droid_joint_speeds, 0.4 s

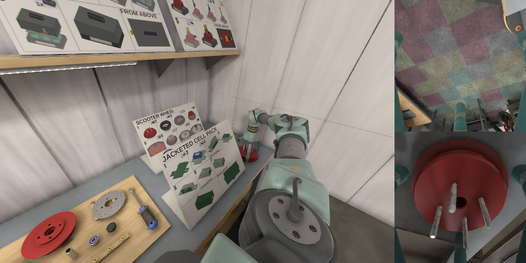R joints 92 89 -114 47 -101 88 -59, 247 -791 29, -1 0 -100, -98 19 1, 136, tips 0 -76 147, 66 38 147, -66 38 146. L joints 109 17 69 76 22 140 118, 353 611 329, 0 0 -100, 0 -100 0, 142, tips 0 82 147, 71 -41 147, -71 -41 147. Torso joints 384. Base. Head -52 31. Camera 80 -72 581, 53 -67 -52, -78 -62 0

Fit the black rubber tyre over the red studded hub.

[-0.02, -0.01, -0.01, -0.02, 0.03, -0.02, -0.01, 0.05, 0.000, 0.004, 0.001, -0.004, -0.003, 0.000, 0.003, -0.003, 0.000, 0.00, 0.00, 0.00, 0.00, 0.00, 0.00, 0.00, 0.00, 0.000, 0.000, 0.000, 0.000, 0.000, 0.000, 0.000, 0.000, 0.000, 0.000, 0.000, 0.000, 0.000, 0.00, 0.00]
